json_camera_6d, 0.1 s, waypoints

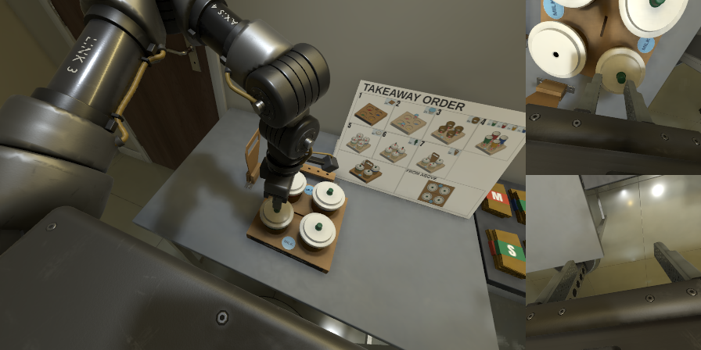R 578 197 251, 0 61 80, 92 31 -24, 110. L 40 53 503, -1 61 80, -32 75 -58, 33. Base. Head 23 53. Camera 1379, 0 -61 -79
{"right": {"position": [0.578, 0.197, 0.251], "rotation": [0.388, -0.733, 0.559, 0.921, 0.309, -0.235], "gripper": 0.110}, "left": {"position": [0.040, 0.053, 0.503], "rotation": [0.949, 0.255, -0.187, -0.316, 0.754, -0.576], "gripper": 0.033}, "base": [0.000, 0.000, 0.000], "head": [0.399, 0.919]}

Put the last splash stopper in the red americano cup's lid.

{"right": {"position": [0.578, 0.196, 0.251], "rotation": [0.388, -0.733, 0.559, 0.922, 0.309, -0.236], "gripper": 0.110}, "left": {"position": [0.066, 0.001, 0.531], "rotation": [0.950, 0.249, -0.191, -0.314, 0.756, -0.575], "gripper": 0.033}, "base": [0.000, 0.000, 0.000], "head": [0.388, 0.919]}
